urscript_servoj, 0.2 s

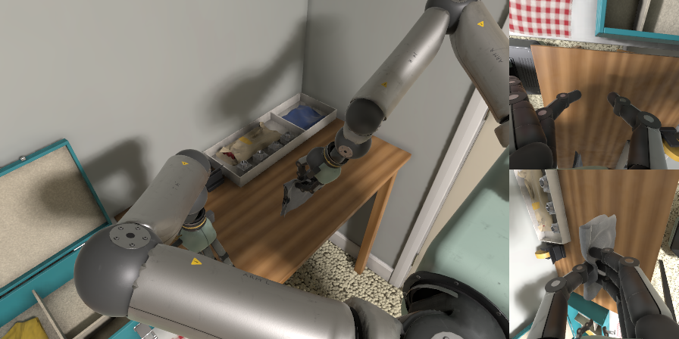R joints 123 23 -124 130 -63 -19 11, 512 -114 178, 51 -1 -86, -86 -1 -51, 0, tips 0 -9 146, 23 2 146, 0 9 149, -23 2 146. L joints 111 35 -123 100 -65 10 -27, 560 218 120, 6 -1 -100, 100 1 6, 39, tips 0 30 145, 23 -102 130, 0 -27 146, -23 -103 129. Torso joints 704. Base. Camera 96 459 886, 53 -49 -69, -70 -71 -3
servoj([2.1411, 0.4056, -2.1638, 2.2660, -1.0919, -0.3352, 0.1896]) # right
rq_move(255) # right
set_thumb([0.000, -0.009, 0.146]) # right
set_index([0.023, 0.002, 0.146]) # right
set_middle([0.000, 0.009, 0.149]) # right
set_ring([-0.023, 0.002, 0.146]) # right
servoj([1.9384, 0.6167, -2.1495, 1.7433, -1.1324, 0.1793, -0.4637]) # left
rq_move(176) # left
set_thumb([0.000, 0.030, 0.145]) # left
set_index([0.023, -0.102, 0.130]) # left
set_middle([0.000, -0.027, 0.146]) # left
set_ring([-0.023, -0.103, 0.129]) # left
set_torso([0.704])
set_base([0.000, 0.000, 0.0000])

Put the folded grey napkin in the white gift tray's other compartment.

servoj([2.1669, 0.4307, -2.1464, 2.2384, -1.0950, -0.2772, 0.1409]) # right
set_thumb([0.000, -0.001, 0.143]) # right
set_index([0.023, 0.001, 0.146]) # right
set_middle([0.000, 0.001, 0.147]) # right
set_ring([-0.023, 0.002, 0.147]) # right
rq_move(175) # left
set_index([0.023, -0.102, 0.129]) # left
set_base([0.000, 0.000, -0.0001])
